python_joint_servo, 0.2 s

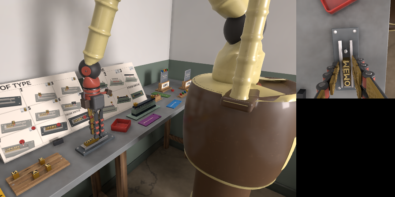R joints -36 39 28 92 0 19 -55, 482 328 914, 1 1 -100, -100 -2 -1, 28. Torso joints 417. Base. Camera -107 710 1332, 57 -73 -36, -78 -62 2
arm.servo_j([-0.625, 0.687, 0.493, 1.604, 0.004, 0.339, -0.965])
arm.gripper.move(0.028)
torso.move(0.417)
base.move(0.000, 0.000, 0.000)

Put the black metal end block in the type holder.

arm.servo_j([-0.630, 0.700, 0.452, 1.552, 0.002, 0.422, -0.931])
